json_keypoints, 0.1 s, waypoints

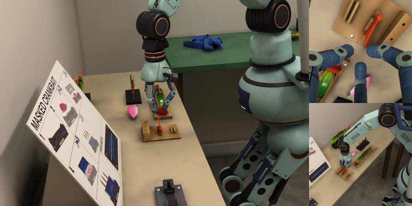R 402 267 918, 0 -1 -100, 100 1 0, 22, tips 0 -19 147, 16 9 146, -16 9 146. Base. Camera 478 1419 1398, -5 -93 -38, -100 8 -6
{"arm": {"points": [402.3, 267.6, 1038.3, 381.5, 266.5, 918.3, 423.1, 266.9, 918.3], "thumb": [0.0, -19.2, 146.5], "index": [16.2, 9.4, 146.4], "middle": [-15.8, 9.5, 146.2]}, "base": [0.0, 0.0, 0.000]}

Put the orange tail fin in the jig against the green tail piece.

{"arm": {"points": [404.6, 293.6, 1004.3, 385.7, 294.1, 883.9, 427.4, 294.8, 884.6], "thumb": [0.0, -19.1, 146.5], "index": [16.0, 9.4, 146.8], "middle": [-16.1, 9.6, 146.3]}, "base": [-0.2, 0.2, 0.000]}
